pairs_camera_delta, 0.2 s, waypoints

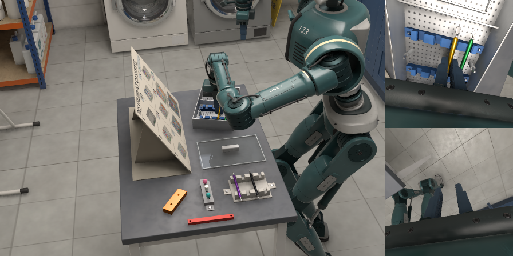R 214 -389 2178, 6 79 61, 17 -61 78, 26. L 100 -65 1925, 6 79 60, 98 6 -17, 7. Base. Camera 1968, -5 -80 -60

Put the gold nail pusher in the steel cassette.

L: position x=+0 y=+4 z=+3 rotation rx=+0.0 ry=-0.3 rz=+0.4 grip=-7 | base forward=+0 left=+0 turn_left=+0.0
